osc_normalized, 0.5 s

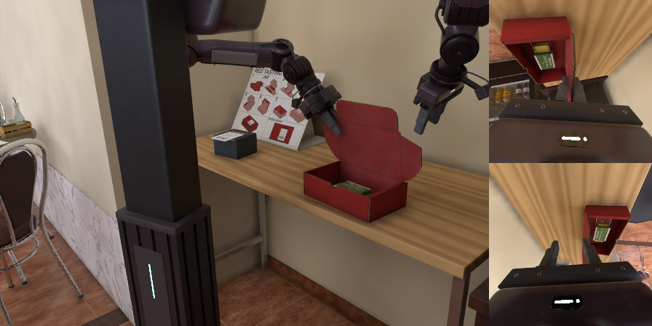R 345 -418 224, 38 27 -89, -88 39 -26, 46. L 416 -186 169, -7 -65 -76, 88 -39 25, 9. Base. Camera -666 -568 481, 79 52 -33, 53 -85 -6

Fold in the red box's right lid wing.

[0.015, -0.002, -0.382, 0.000, 0.000, 0.000, 0.16, -0.013, -0.009, -0.021, -0.013, 0.006, -0.002, 0.99, 0.000, 0.000, 0.000]
